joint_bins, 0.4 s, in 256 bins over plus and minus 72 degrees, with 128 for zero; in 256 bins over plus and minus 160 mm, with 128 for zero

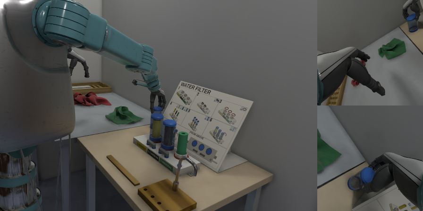R joints 76 6 -97 37 56 -42 51, 674 -115 105, 1 0 -100, 100 -1 1, 53, tips 15 10 125, 21 79 126, 4 76 126. L joints 74 61 -77 126 46 -76 68, 459 237 246, 0 0 -100, -100 0 0, 96, tips 15 12 123, 21 -106 124, 4 -106 125. Torso joints 390. Base. Camera -364 -775 480, 81 51 -28, 55 -83 7

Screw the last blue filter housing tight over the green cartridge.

140 152 130 165 147 126 96 93 129 140 126 128 120 126 128 124 127 128 128 128 128 128 128 128 255 128 128 128 128 128 128 128 128 128 128 128 128 128
